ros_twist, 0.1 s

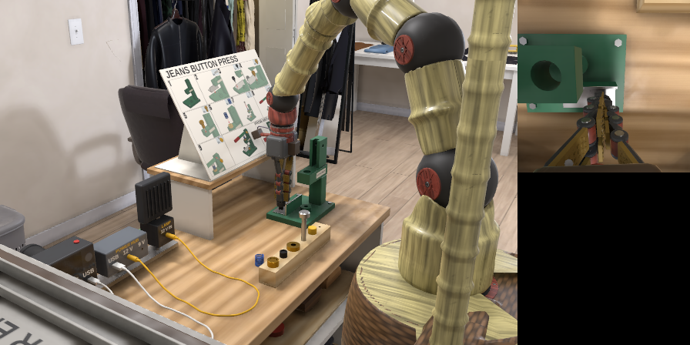R 565 -310 66, 0 1 -100, -6 100 1, 0. Base. Camera -166 879 668, 52 -77 -36, -83 -56 0

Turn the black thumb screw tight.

twist: {linear: {x: 0.004, y: -0.004, z: 0.027}, angular: {x: 0.01, y: 0.01, z: -0.10}}
gripper: {position: 0.000}
cmd_vel: {linear: {x: 0.000, y: 0.000}, angular: {z: 0.00}}
